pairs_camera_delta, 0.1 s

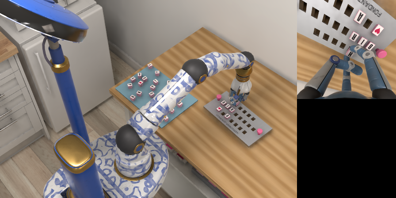R 418 12 1882, 5 70 72, -59 -56 59, 29, tips 0 29 102, 17 9 151, -17 10 152. Base. Camera 1513, -5 -64 -76

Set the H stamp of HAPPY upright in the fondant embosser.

position x=+0 y=+2 z=+3 grip=-15 thumb thumb_x=+0 thumb_y=-1 thumb_z=-1 index index_x=-8 index_y=-1 index_z=-2 middle middle_x=+8 middle_y=-1 middle_z=-3 | base forward=+0 left=+0 turn_left=+0.0
